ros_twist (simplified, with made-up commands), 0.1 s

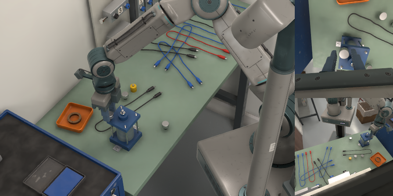R 347 447 147, -1 0 -100, 75 -66 0, 34. Base. Camera -678 629 1336, 65 -20 -74, -34 -94 -5

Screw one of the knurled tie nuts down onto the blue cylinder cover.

twist: {linear: {x: -0.004, y: 0.000, z: 0.000}, angular: {x: 0.00, y: -0.01, z: 2.25}}
gripper: {position: 0.034}
cmd_vel: {linear: {x: 0.000, y: 0.000}, angular: {z: 0.00}}
